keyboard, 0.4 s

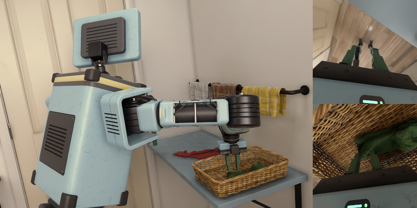R 269 492 1010, -1 100 -1, 100 1 3, 28. L -76 410 1236, 1 100 0, 58 0 -81, 49. Base. Camera 1352, -2 17 98, 99 13 0

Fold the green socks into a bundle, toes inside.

R> d4 f18 w1 l2 z3
